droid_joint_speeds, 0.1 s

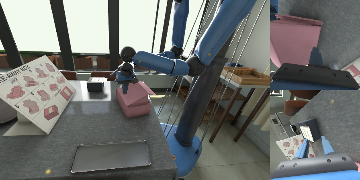R joints 0 -15 98 -18 -32 -63, 505 -250 100, 78 -16 -61, -58 20 -79, 44. L joints -19 11 91 9 -98 -65, 484 36 134, 1 -17 -98, 100 7 0, 0. Torso joints 759. Base. Camera 626 643 489, -28 -83 -48, -96 29 7

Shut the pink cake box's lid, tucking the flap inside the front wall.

[0.03, 0.09, -0.17, -0.03, 0.17, -0.22, 0.53, 0.13, 0.06, -0.05, 0.12, 0.00, -0.11, 1.00, 0.000, 0.000, 0.000, 0.00]
